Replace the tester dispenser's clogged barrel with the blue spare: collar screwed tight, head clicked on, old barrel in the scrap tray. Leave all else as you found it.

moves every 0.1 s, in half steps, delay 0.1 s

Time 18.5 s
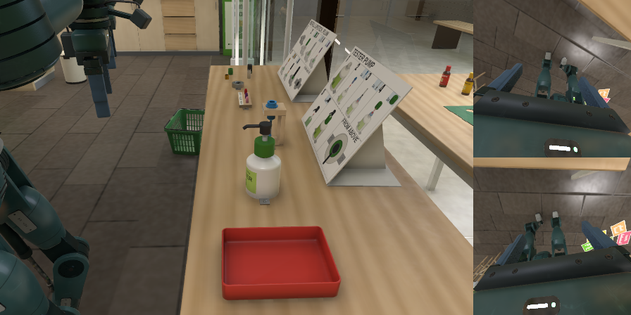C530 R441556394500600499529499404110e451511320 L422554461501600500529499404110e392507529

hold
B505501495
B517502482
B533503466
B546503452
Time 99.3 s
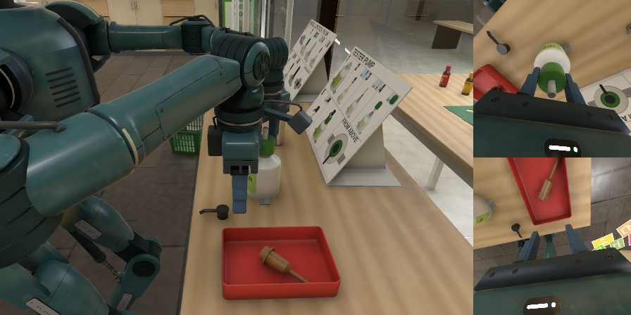C530 R501583358500600500503500400051e453540301 L517594424501600500570500571047e474543485

L500500500500500500500
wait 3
L501500498502498501513
L501500498502490501500
L501500498502452501500
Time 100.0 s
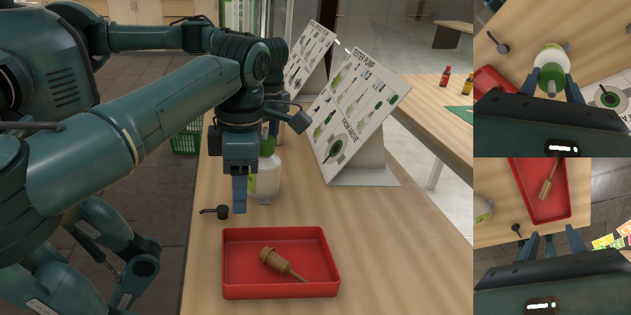C530 R501583358500600500503500400051e453540301 L517594424500600500568500573057e474543485

L500500500500414500500
L500500500501396498500
L499502502501392498500e502496501
L500502500501390498500
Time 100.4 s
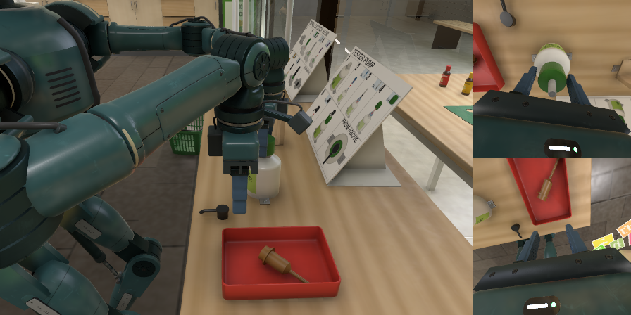C530 R501583358500600500503500400051e453540301 L517594424500600500514500599060e474544485

L500500500500392500500
L500498500500392500500
L500500500503392499500e501498496
L500500500503390499500
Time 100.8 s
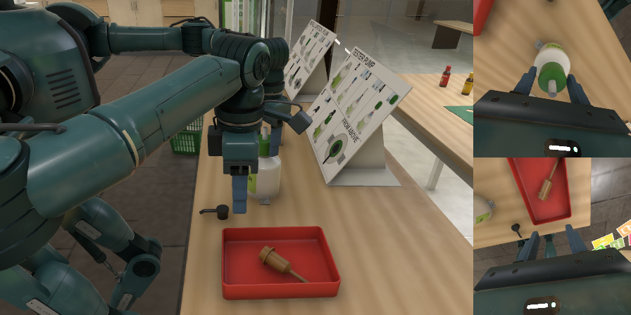C530 R501583358500600500503500400051e453540301 L517594424500600500438500578060e474544485

L500500500501392498500
L500502500500390500500e501500503
L500500500500390500500
L500498500501390498500
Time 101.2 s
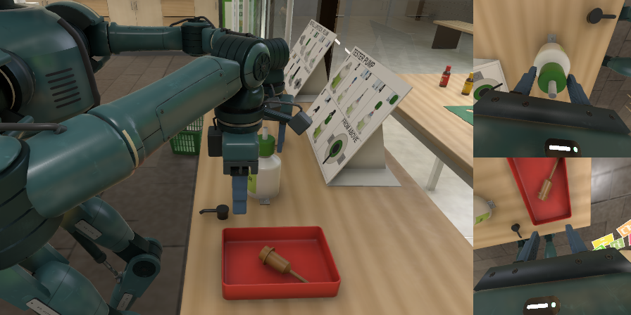C530 R501583358500600500503500400051e453540301 L517595424500600500400500508060e474544485

L500498500501392498500
L500502500500394500500
L500500500500392500500e501498498
L500500500503390499500
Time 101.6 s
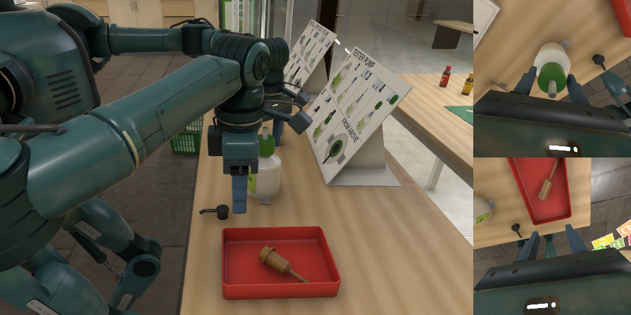C530 R501583358500600500503500400051e453540301 L517594424500600500425500434060e474545485

L500500500503390499500
L500502500500392500500
L500500500501392498500e500498500
L499500502501390498500
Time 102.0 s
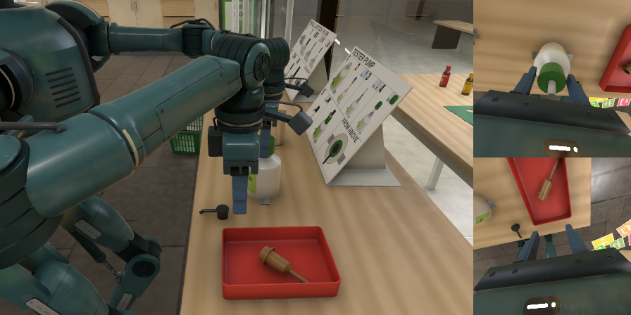C530 R501583358500600500503500400051e453540301 L517595424500600500497500400060e474545484

L498500499501400498477
L500502500500438500500
hold
hold
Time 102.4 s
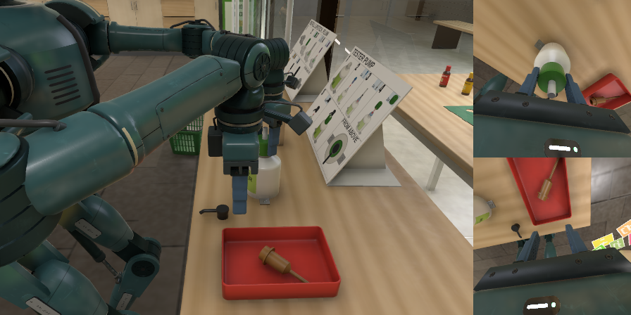C530 R501583358500600500503500400051e453539301 L517595424500600500553500415048e474545484

L500500500500508500500
L500500500500546500500
L500500500499586502500e501494498
L500500500499606502500
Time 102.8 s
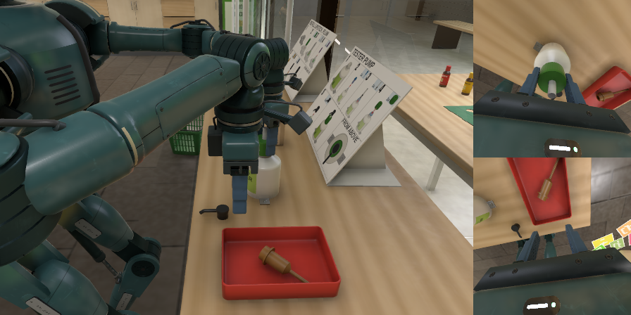C530 R501583358500600500503500400051e453539301 L517595424500600500532500405047e474545485

L500500500499608502500
L500500500499608502500
L500500500499610502500e501496498
L500500500499608502500
